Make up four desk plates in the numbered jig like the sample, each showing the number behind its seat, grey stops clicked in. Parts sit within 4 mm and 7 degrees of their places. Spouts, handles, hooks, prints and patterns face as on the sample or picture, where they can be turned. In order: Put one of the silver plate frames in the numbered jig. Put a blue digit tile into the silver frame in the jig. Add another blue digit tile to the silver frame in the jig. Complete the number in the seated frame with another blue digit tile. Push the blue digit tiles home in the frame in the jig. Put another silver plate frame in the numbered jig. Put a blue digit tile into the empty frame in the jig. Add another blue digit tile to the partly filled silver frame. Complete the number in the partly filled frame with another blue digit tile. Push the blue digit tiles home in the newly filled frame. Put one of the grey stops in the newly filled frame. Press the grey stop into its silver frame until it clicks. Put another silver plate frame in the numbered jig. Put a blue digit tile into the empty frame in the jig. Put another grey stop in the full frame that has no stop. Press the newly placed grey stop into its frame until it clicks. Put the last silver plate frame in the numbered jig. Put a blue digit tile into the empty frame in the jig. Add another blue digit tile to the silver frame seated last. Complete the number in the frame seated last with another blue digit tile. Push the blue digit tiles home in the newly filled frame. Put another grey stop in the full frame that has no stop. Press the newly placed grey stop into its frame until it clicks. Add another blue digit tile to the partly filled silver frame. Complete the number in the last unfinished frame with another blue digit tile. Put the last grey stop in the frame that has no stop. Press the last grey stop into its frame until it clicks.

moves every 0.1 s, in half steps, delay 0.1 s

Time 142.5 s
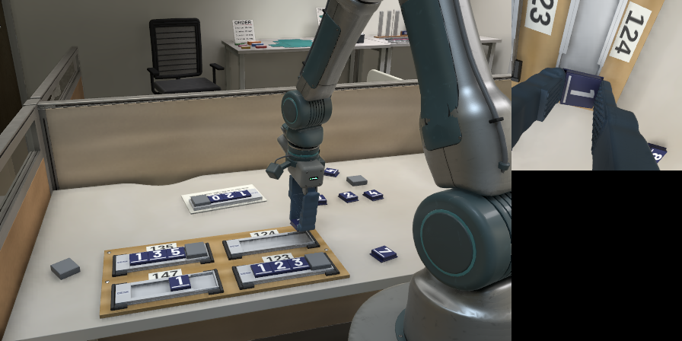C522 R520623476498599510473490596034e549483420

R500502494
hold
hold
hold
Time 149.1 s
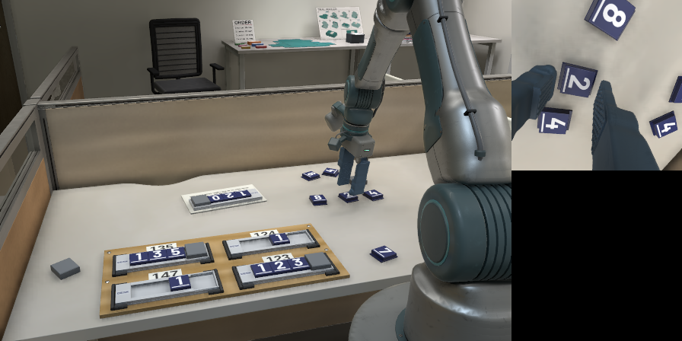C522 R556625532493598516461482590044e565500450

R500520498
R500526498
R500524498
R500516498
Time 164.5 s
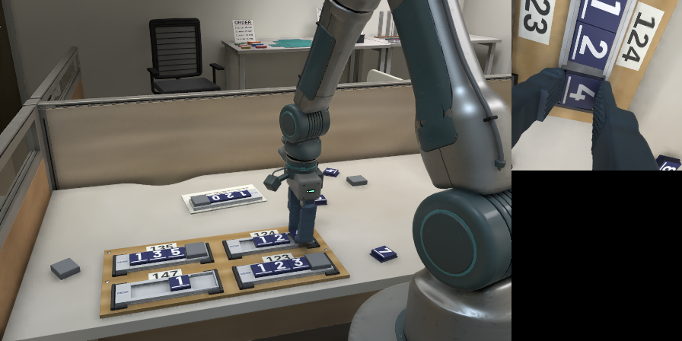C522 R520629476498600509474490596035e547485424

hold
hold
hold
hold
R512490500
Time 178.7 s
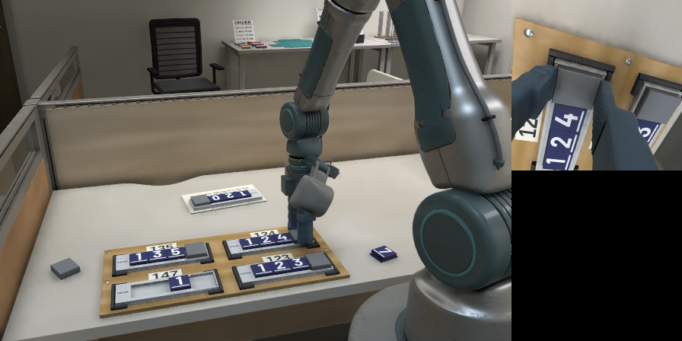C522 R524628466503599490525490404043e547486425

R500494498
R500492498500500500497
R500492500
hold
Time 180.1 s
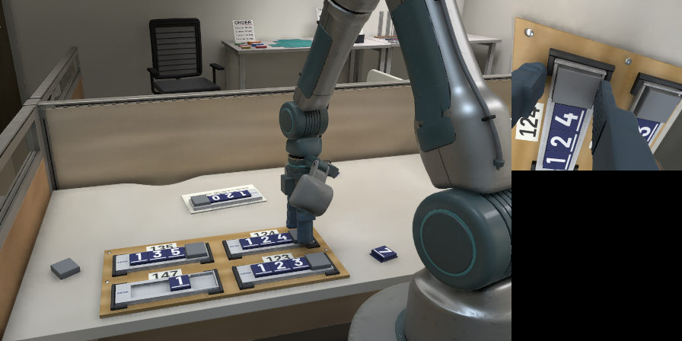C522 R524627466503599490525489404053e547485424

R509460518500496500500
R514460539500490500500
R521468565500484500500
R529478587500478500500
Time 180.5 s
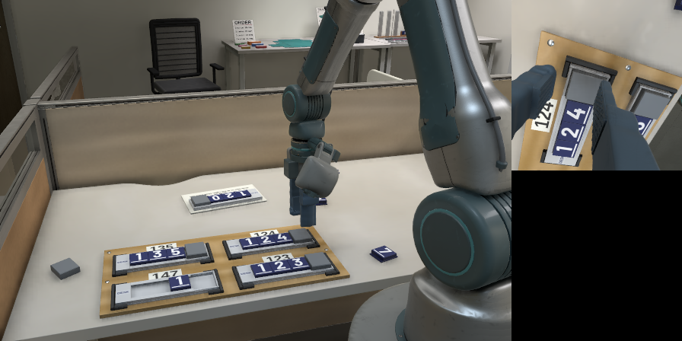C522 R526619474503599490532490406044e550484423

R536488604500474500500
R538494610500474500500
R540498610500474500500
R540498612502472500500
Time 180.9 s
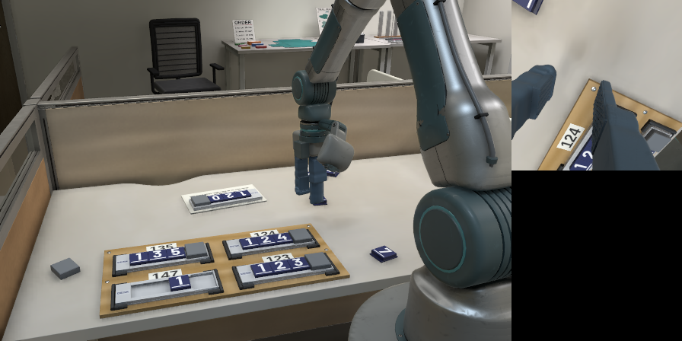C522 R534618498505599489550488414044e553491436

R538498612502472500500
R538498612502472500500
R538500612502474498500
R538500612504474498500
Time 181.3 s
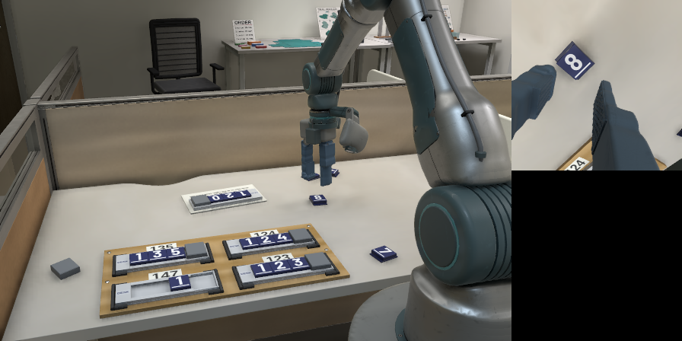C522 R543618522507599490566488426044e555502450

R538500612504472500500
R536500612502472500500
R535504614502472500500
R536510612502474500500
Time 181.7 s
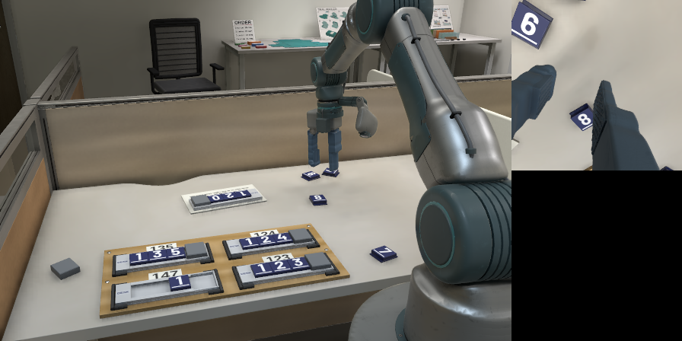C522 R551618547508599492580489442044e558519465

R532520597502476498500
R527526583504480498500
R518528559504486500500
R511526536502490500500
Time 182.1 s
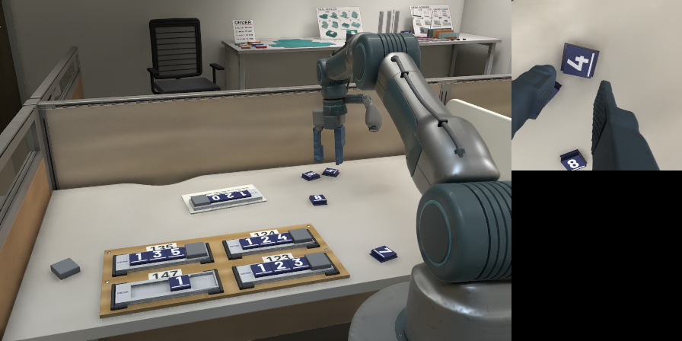C522 R557623566510599494588489454044e560541476

R503514516
R500504504
hold
hold
hold
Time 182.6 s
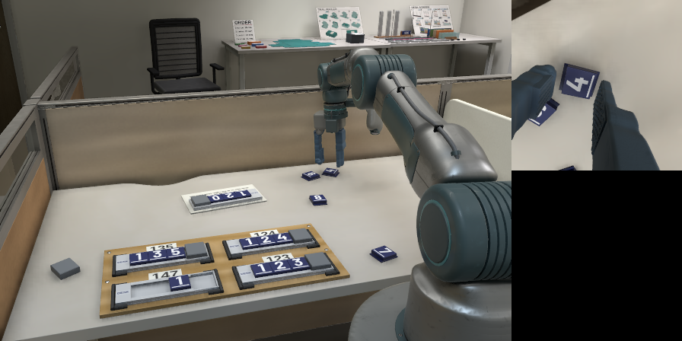C522 R558626568510599495589489456044e561547478

hold
R498496494
R498496492
hold
R498496496
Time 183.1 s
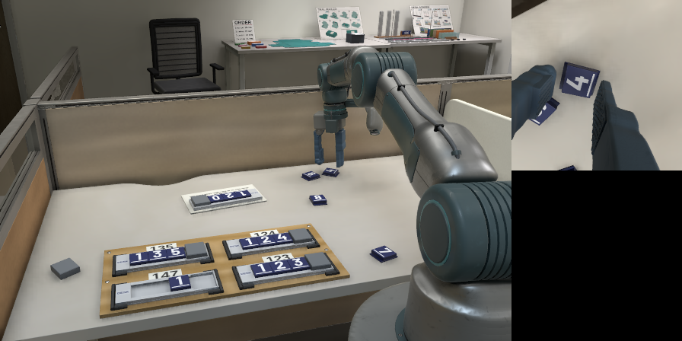C522 R558626568510599495589489456044e560545478

hold
hold
R500508496
R500520496
R500526496
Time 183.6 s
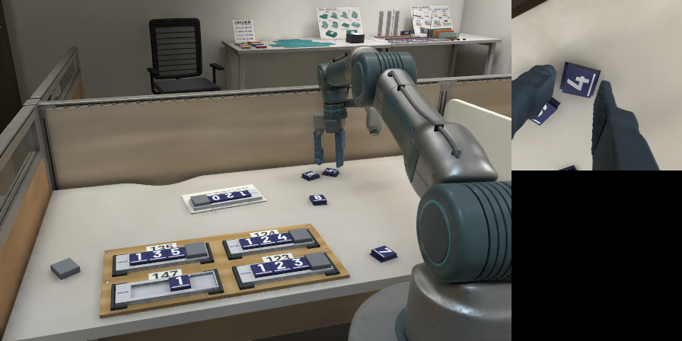C522 R558627568510599495589489456044e560547478

R500524496
R500514496
R500504496502500500485
R498498498
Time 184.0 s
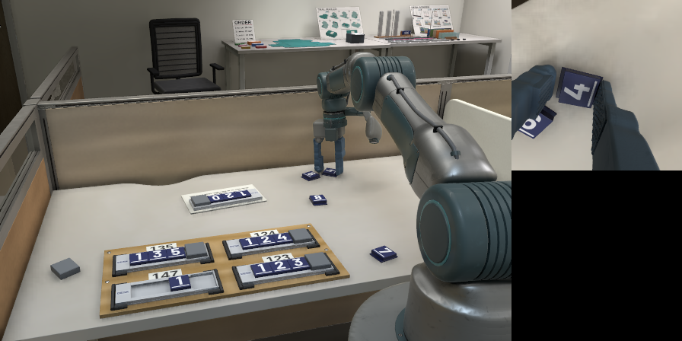C522 R558632568510599495589489456044e560547478

hold
hold
R498498496
hold
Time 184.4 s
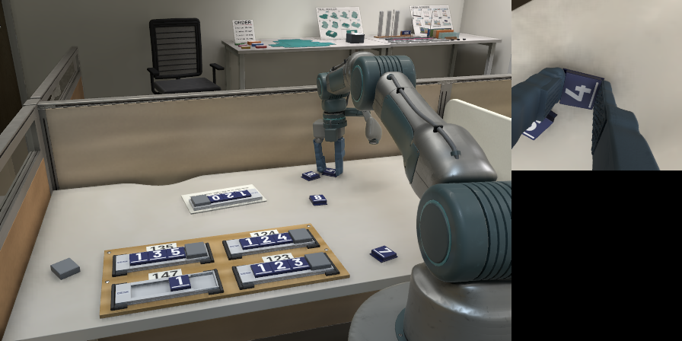C522 R557632568510599495589489456035e560547478

R498498496500500500492
hold
hold
R498478496
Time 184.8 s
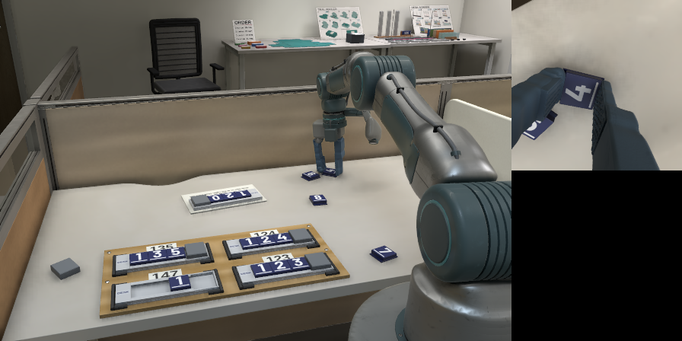C522 R557632568510599495589489456035e560547478

R496458492500502500500
R487442475500504500500
R476444455500506500500
R459452430500512500500
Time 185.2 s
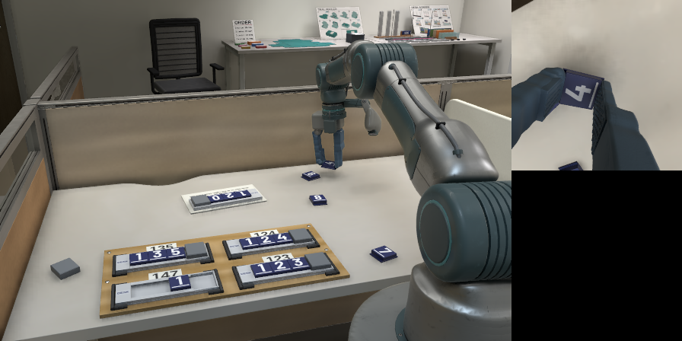C522 R555622563510599495588489454035e559536474

R446468408500516500500
R438480393500518500500
R435488385498518500500
R435494383498520500500
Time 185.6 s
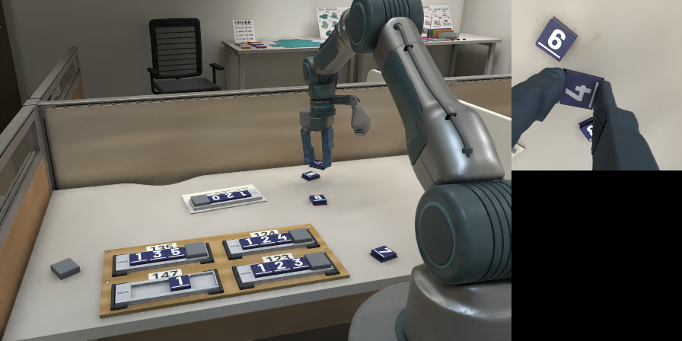C522 R542618542509599495581489442035e553514460

R433496385498520500500
R433496383498520502500
R433498383498520502500
R433498383498520500500
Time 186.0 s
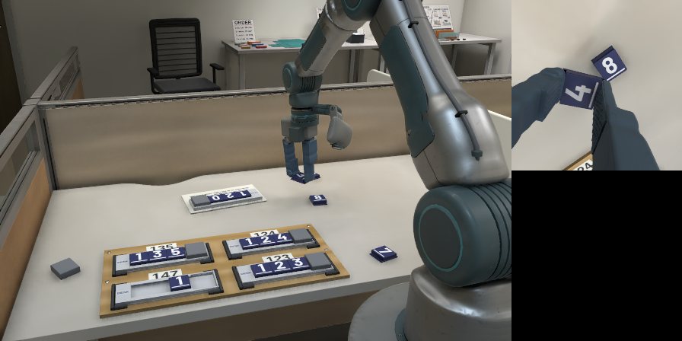C522 R527618517508600494571490431035e548500446

R433498385498520500500
R433498385498520502500
R433498385498520502500
R433496385498520502500
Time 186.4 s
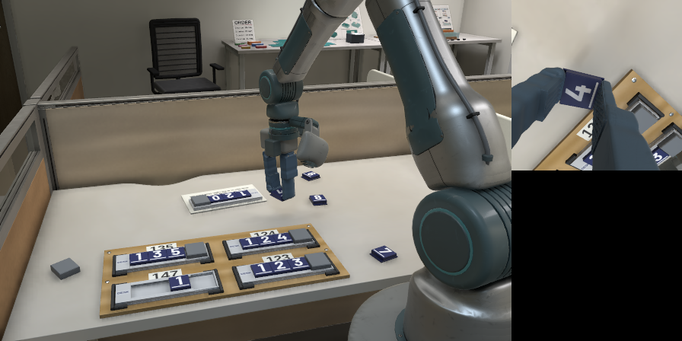C522 R513618492507600493560490421035e542492433

R433496385498520502500
R433498385498520500500
R433498385498520500500
R430498387498520502500
